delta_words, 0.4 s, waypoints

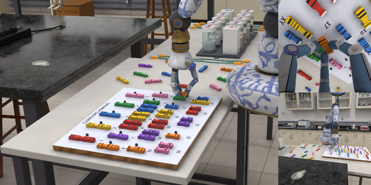R 118 584 1538, 0 100 2, -99 -1 16, 19, tips 0 -18 146, 16 8 146, -15 8 145. Base. Camera 1506, -2 35 93, 100 5 0

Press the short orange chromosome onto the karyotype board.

R left 19 down 1 near 122 ccw 9 close 15t500501499i496498499m504500499 B500500500
